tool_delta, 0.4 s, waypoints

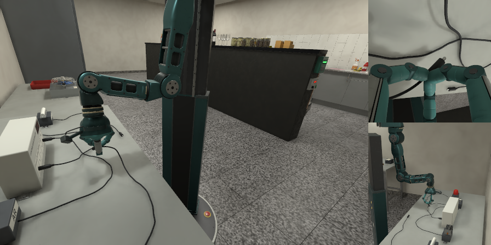R -298 360 550, -18 92 34, -39 -38 84, 0, tips 0 -10 137, 5 3 133, -9 5 137. Base. Camera 421, 2 41 91, 100 -5 0

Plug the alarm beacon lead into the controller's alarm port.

R549505505538524473503t500514489i487493489m519489483 B500500500
